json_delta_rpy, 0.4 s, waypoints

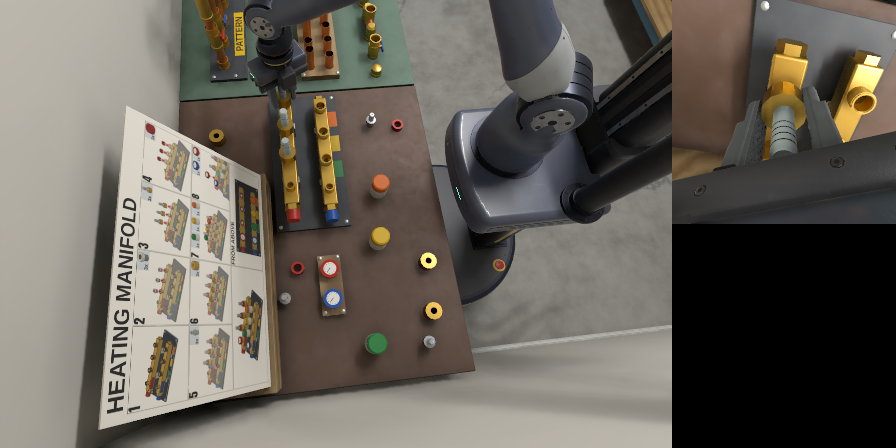R 543 -166 109, 0 1 -100, -89 -46 0, 34. Base. Camera 507 369 801, -6 -31 -95, -99 12 3

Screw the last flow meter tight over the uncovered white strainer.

{"arm": {"position": {"x": -0.2, "y": 0.3, "z": -3.5}, "rotation": {"roll": -0.8, "pitch": 0.2, "yaw": -54.4}, "grip": 0.24}, "base": {"forward": -0.2, "left": 0.1, "turn_left": 0.0}}
